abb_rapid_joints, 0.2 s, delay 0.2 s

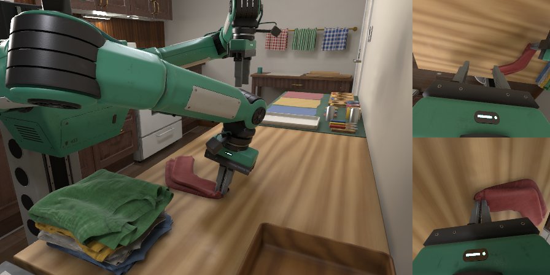R joints 101 15 -111 90 -65 77 -22, 538 -4 16, -24 0 -97, -97 0 24, 4. L joints 110 55 -85 113 110 -105 62, 492 260 239, 0 -1 -100, 0 -100 1, 56. Torso joints 502. Base. Camera 773 -576 352, -41 85 -32, 90 43 -1
T_ROB_R: MoveAbsJ [101.3,14.9,-111.2,90.5,-65.2,76.6,-21.8], vmax, fine, tool0;
T_ROB_R: g_MoveTo 3.7;
T_ROB_L: MoveAbsJ [109.9,54.5,-84.6,113.1,109.7,-104.7,61.9], vmax, fine, tool0;
T_ROB_L: g_MoveTo 56.5;
Set_torso [502.0];
Set_base [0.0,0.0,0.0];

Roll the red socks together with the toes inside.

T_ROB_R: MoveAbsJ [101.6,15.3,-111.1,91.5,-65.4,76.2,-21.1], vmax, fine, tool0;
T_ROB_R: g_MoveTo 0.9;
Set_base [0.0,0.1,0.0];
